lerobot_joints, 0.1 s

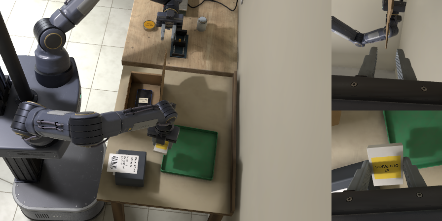R joints 15 45 29 87 -47 63 -42, 530 -190 107, 0 0 -100, 97 -25 0, 51. L joints 26 52 2 63 56 106 56, 538 226 257, -9 -100 0, 100 -9 0, 30. Torso joints 539. Base. Camera 484 -950 1530, 3 54 -84, 100 1 5
{"right_j1.pos": 15.1, "right_j2.pos": 45.4, "right_j3.pos": 29.4, "right_j4.pos": 87.4, "right_j5.pos": -46.7, "right_j6.pos": 63.2, "right_j7.pos": -42.0, "right_grip.pos": 46, "left_j1.pos": 26.3, "left_j2.pos": 52.1, "left_j3.pos": 1.7, "left_j4.pos": 63.2, "left_j5.pos": 56.4, "left_j6.pos": 106.4, "left_j7.pos": 56.4, "left_grip.pos": 27, "t1.pos": 538.6, "forward.pos": 0.0, "left.pos": 0.0, "turn_left.pos": 0.0}

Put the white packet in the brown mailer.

{"right_j1.pos": 16.2, "right_j2.pos": 38.9, "right_j3.pos": 30.7, "right_j4.pos": 100.3, "right_j5.pos": -46.4, "right_j6.pos": 58.9, "right_j7.pos": -38.4, "right_grip.pos": 44, "left_j1.pos": 26.3, "left_j2.pos": 52.1, "left_j3.pos": 1.7, "left_j4.pos": 63.2, "left_j5.pos": 56.4, "left_j6.pos": 106.4, "left_j7.pos": 56.5, "left_grip.pos": 27, "t1.pos": 538.3, "forward.pos": -0.2, "left.pos": 0.1, "turn_left.pos": 0.0}
